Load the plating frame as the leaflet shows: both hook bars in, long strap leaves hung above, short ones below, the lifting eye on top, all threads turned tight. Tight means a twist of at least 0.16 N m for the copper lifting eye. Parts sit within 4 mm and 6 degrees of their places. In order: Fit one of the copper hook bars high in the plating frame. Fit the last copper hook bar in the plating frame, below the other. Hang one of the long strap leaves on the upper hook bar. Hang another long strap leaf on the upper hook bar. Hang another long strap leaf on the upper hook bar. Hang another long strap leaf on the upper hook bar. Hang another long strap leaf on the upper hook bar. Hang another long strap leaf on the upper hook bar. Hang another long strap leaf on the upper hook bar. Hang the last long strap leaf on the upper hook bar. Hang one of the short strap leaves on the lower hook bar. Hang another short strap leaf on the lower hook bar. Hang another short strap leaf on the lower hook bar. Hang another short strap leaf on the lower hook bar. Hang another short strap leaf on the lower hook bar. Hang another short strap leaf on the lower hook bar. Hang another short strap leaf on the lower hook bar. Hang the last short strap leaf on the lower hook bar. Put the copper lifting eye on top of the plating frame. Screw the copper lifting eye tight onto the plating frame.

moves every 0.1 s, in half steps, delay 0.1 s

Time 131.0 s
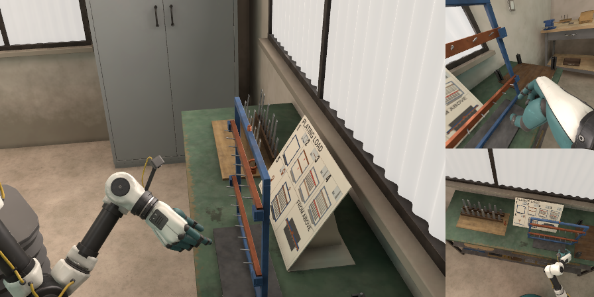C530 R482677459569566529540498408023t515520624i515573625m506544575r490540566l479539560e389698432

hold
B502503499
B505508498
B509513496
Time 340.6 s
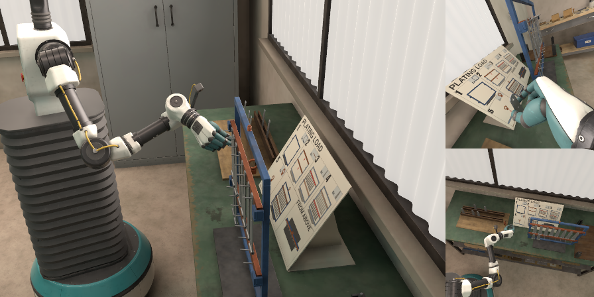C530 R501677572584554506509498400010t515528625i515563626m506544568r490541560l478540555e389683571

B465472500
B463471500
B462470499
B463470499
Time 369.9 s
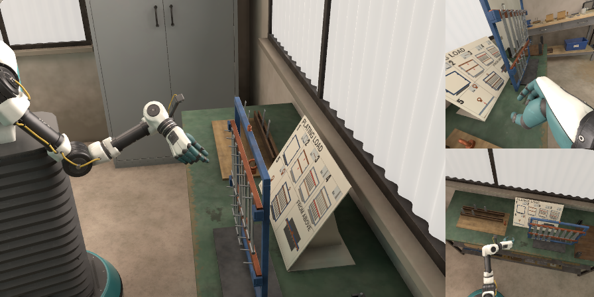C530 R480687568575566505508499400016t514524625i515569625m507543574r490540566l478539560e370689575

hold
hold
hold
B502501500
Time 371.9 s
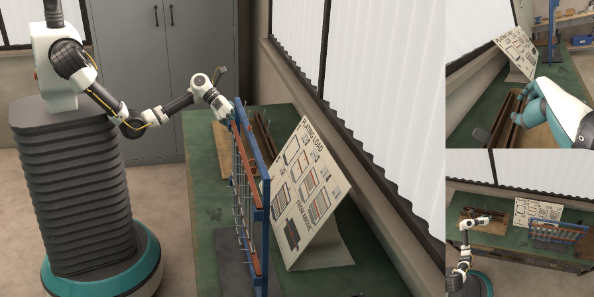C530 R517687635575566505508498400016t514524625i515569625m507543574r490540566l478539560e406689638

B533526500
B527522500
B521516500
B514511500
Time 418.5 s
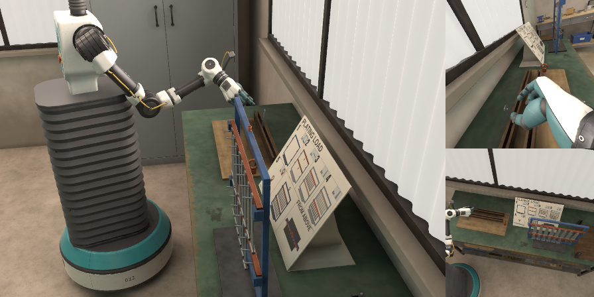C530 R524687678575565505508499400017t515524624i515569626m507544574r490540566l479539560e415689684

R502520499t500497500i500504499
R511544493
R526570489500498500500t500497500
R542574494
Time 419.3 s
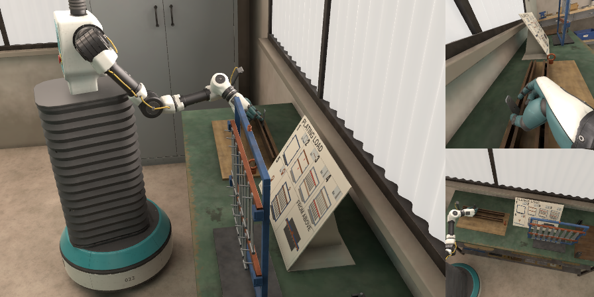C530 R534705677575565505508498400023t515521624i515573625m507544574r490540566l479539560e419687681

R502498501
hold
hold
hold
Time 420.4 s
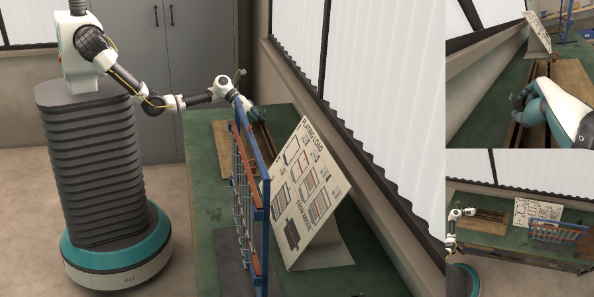C530 R536706677575565506509498400010t515529625i515566625m507544574r490540566l479539560e421686681

Rt501504499i501497499m500500499r500500499l500500499
Rt501506498m500500497r500500497l500500498
Rt501506498i500496499l500500497
Ri500495499m500500497r500500497
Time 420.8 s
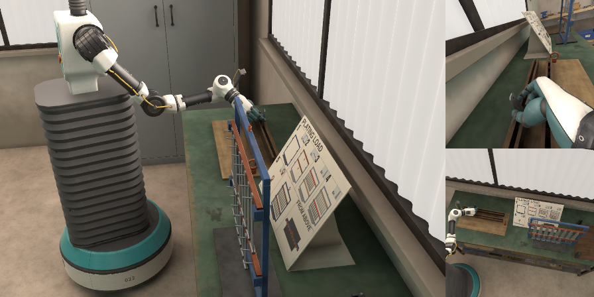C530 R536706677575565506509498400010t515530624i516565625m507544573r490540565l479539559e420686681

Rt500504499m500500497r500500497l501501498
Rm500500497r500501498
Rr500501498l500501498
R496496501
R492494500
R490486499
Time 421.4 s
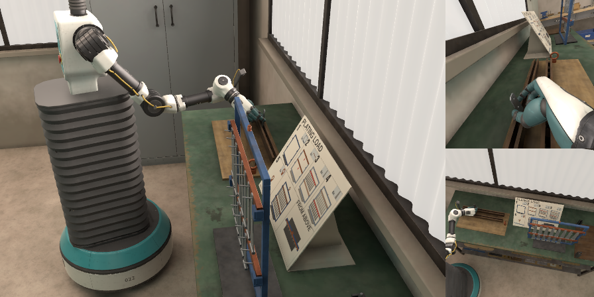C530 R536706677575565506509498400009t515530624i515565625m507544569r490541561l478540555e420686681

R492470500
R493444502
R491420502
R482404499
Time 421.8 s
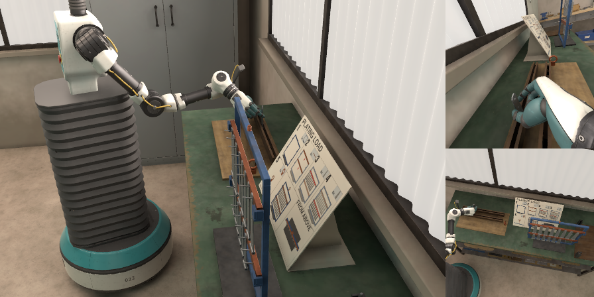C530 R534699677575565506509498400009t515530624i515565625m507544569r490541560l478540555e420687681

R464398494
R454410474
R449436441501500496500
R449464412500500494500
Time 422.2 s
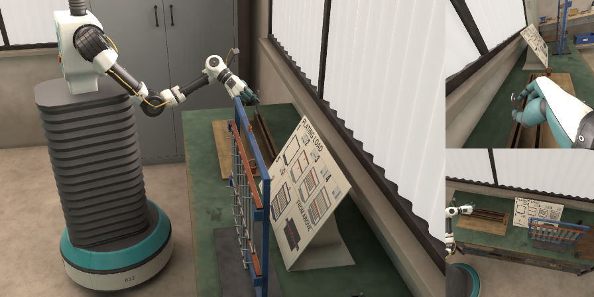C530 R528682674576565506510498400009t515530624i515565625m507544568r490541560l478540555e420687681

R452482396500500492500
R455490393500500492500
R457492393500502492500
R456492395500502492500
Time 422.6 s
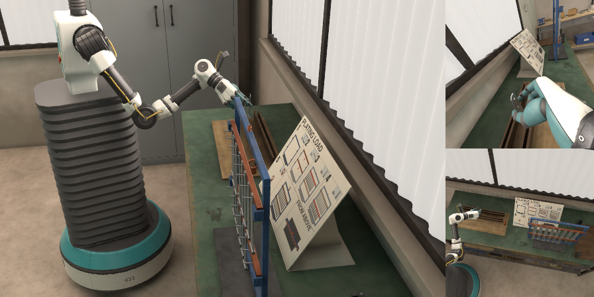C530 R519679653579561507510498400009t515530624i515565625m507544568r490541560l478540555e414693663

R456492395500502492500
R456492397500500492500
R458492402500500494500
R464492418500500494500
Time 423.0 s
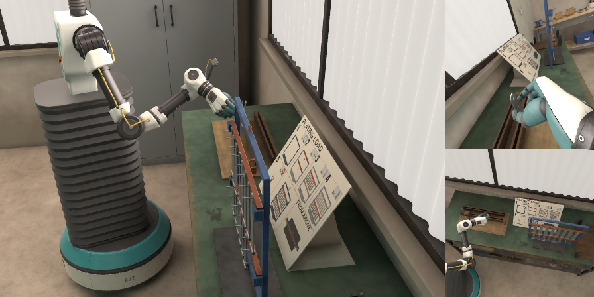C530 R511678633582556507509498400009t515530624i515565625m507544568r490541560l478540555e405691634

R474494440
R485496466
R493496488
hold
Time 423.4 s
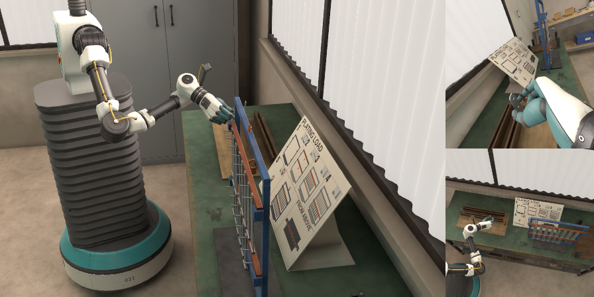C530 R507677622584554507509498400009t515530624i515565625m507544568r490541560l478540555e398677608

hold
hold
R499496502
hold
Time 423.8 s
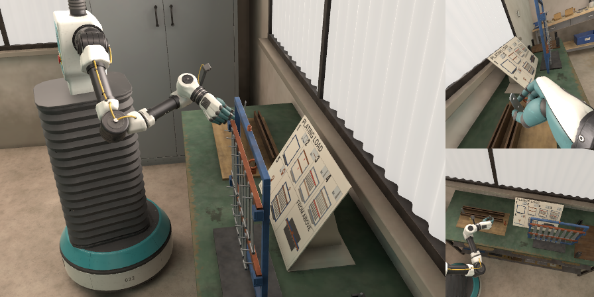C530 R507677622583555507509498400009t515530624i515565625m507544568r490541560l478540555e398676607

hold
B498498500
B496495500
B494492500
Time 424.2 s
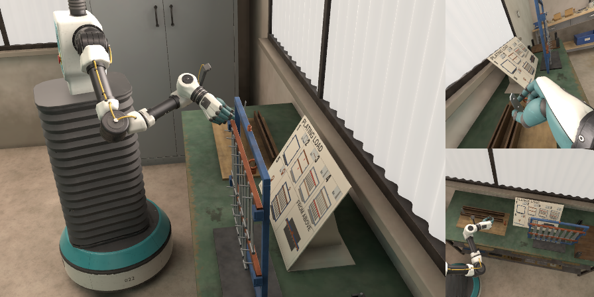C530 R507677622583555506509498400009t515530624i515565625m507544568r490541560l478540555e398676607

B492489500
B490486500
B488484500
B486482500
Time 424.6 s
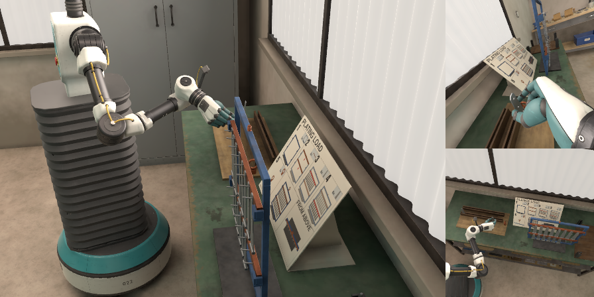C530 R505677615583555506509498400009t515530624i515565625m507544568r490541560l478540555e397675601

B484480500
B483477500
B481475500
B479473500
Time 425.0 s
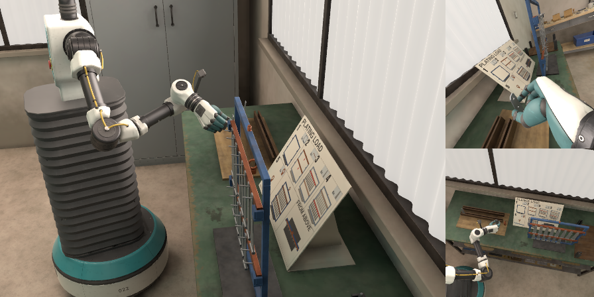C530 R502677604583555506509498400009t515530624i515565625m507544568r490541560l478540555e394676591

B478471500
B477469500
B475467500
B474466500
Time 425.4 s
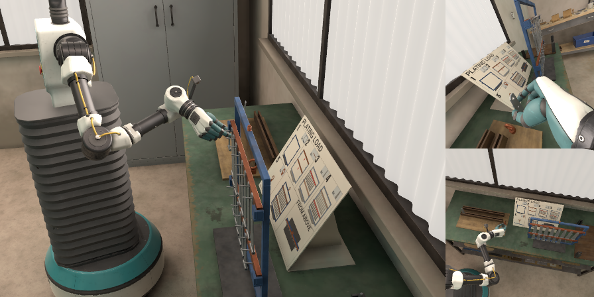C530 R498677589583555506509498400009t515530624i515565625m507544568r490541560l478540555e390676576

B473465500
B473464500
B472463500
B471462500
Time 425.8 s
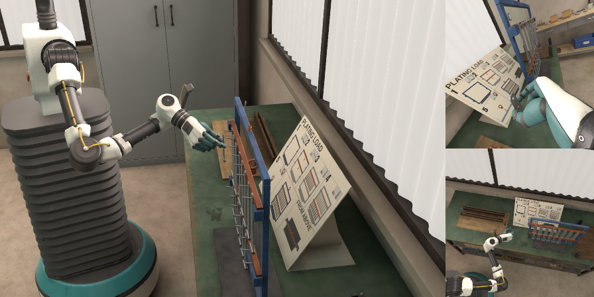C530 R494677573583555506509498400009t515530624i515565625m507544568r490541560l478540555e385676558

B471462500
B470461500
B470461500
B471461500
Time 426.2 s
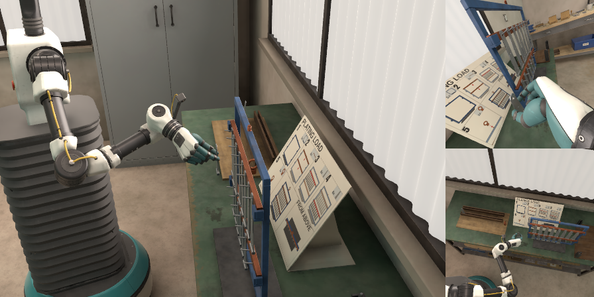C530 R488677551583555506509498400009t515530624i515565625m507544568r490541560l478540555e379676538

B471461500
B471462500
B471463500
B472463500
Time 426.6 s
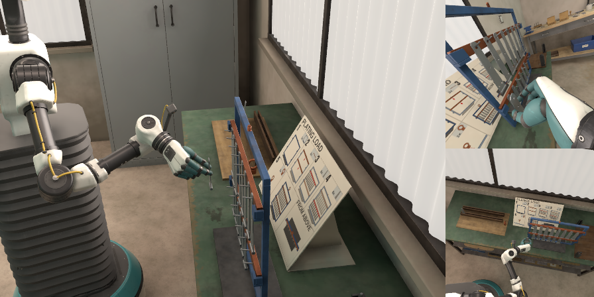C530 R483677530583555507509498400009t515530624i515565625m507544568r490541560l478540555e374676518

B473464500
B474465500
B475467500
B476469500
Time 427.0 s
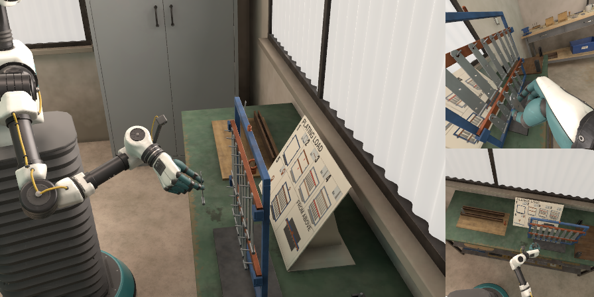C530 R477677512583555507509498400009t515530624i515565625m507544568r490541560l478540555e369676500

B477470500
B478471500
B480473500
B481476500
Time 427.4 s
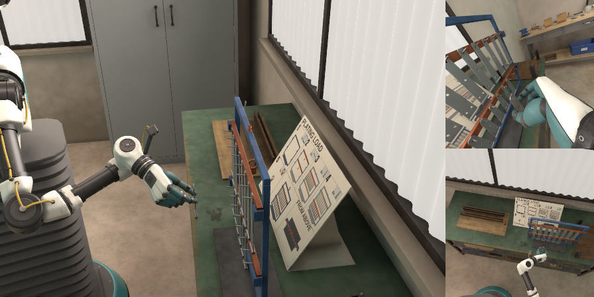C530 R473677497583555506509498400009t515530624i515565625m507544568r490541560l478540555e365676484

B483478500
B485480500
B487483500
B489486500
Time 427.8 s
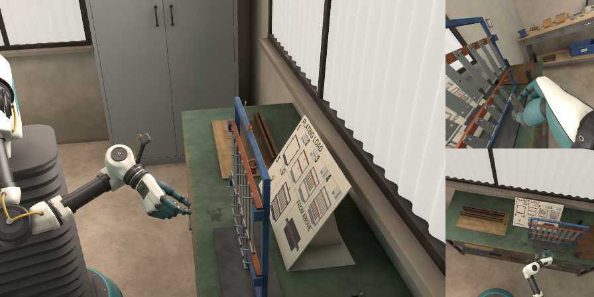C530 R470677485583555507509498400009t515530624i515565625m507544568r490541560l478540555e362676472

B491488500
B493490500
B495493500
B497496500
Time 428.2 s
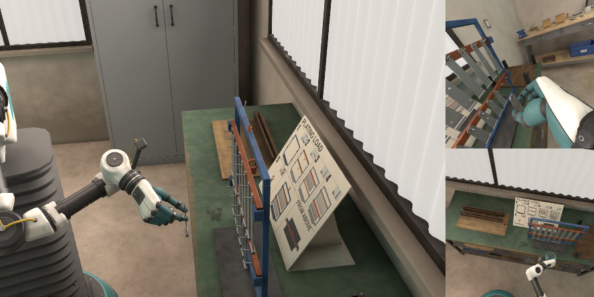C530 R469677480583555507509498400009t515530624i515565625m507544568r490541560l478540555e360676466

hold
hold
R502498501
R517506486
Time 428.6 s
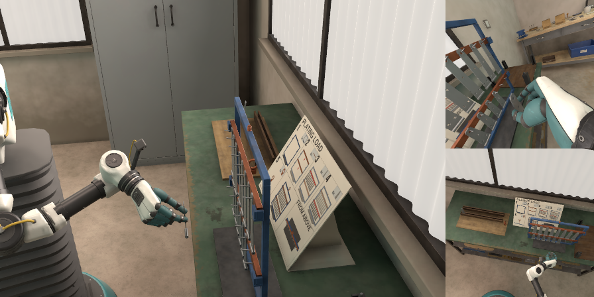C530 R468677479583555506509498400009t515530624i515565625m507544568r490541560l478540555e360676464

R534514469
R554524452
R565530442
R571532438
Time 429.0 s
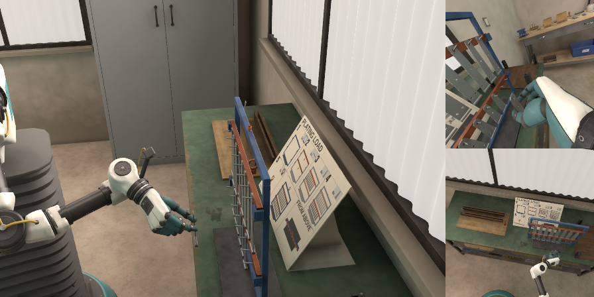C530 R476681472583555507509498400009t515530624i515565625m507544568r490541560l478540555e362674464

R571532436
R571532436501500498500
R570530440
R564524454
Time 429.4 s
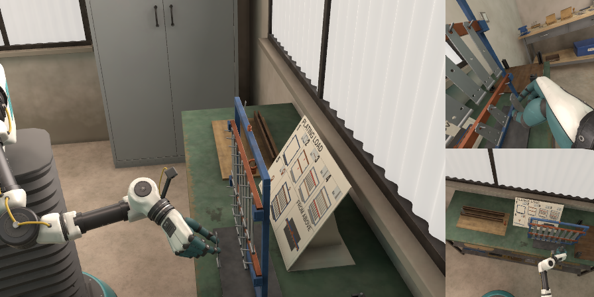C530 R491688459584555507509498400009t515530624i515565625m507544568r490541560l478540555e369675469

R555518477
R535510494
R518502503
R503496503
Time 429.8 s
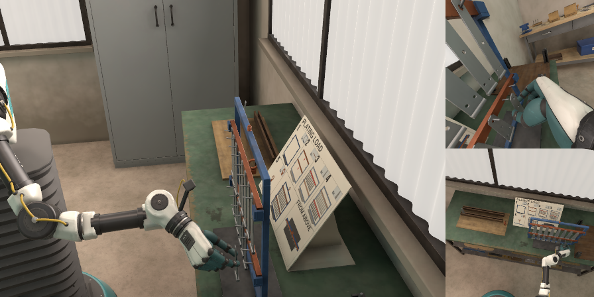C530 R501692454584555507509498400009t515530624i515565625m507544568r490541560l478540555e378677477

hold
hold
hold
hold
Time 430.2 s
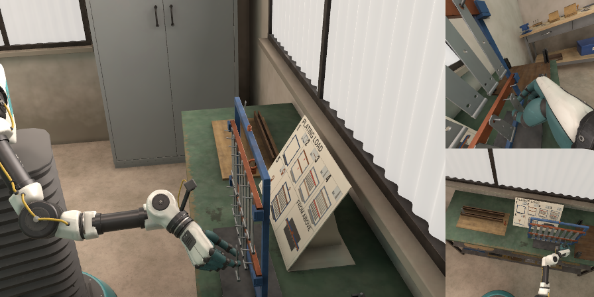C530 R501692454584554507509498400009t515530624i515565625m507544568r490541560l478540555e378677478

hold
hold
R503496505502502501500
R510496507
R515496507
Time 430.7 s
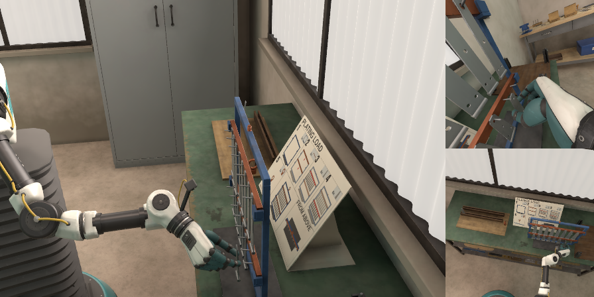C530 R501692455584554507509499400009t515530624i515565625m507544568r490541560l478540555e379677479

R513498504
R512500502
R510500503
R507498504
